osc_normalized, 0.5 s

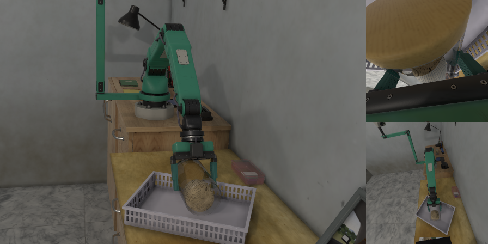R 690 -4 831, 45 0 -89, 1 100 0, 99. Camera 1659 -310 1314, -93 25 -28, 24 97 6

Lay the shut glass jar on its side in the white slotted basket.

[0.009, -0.005, -0.178, 0.000, 0.000, 0.000, -0.45]
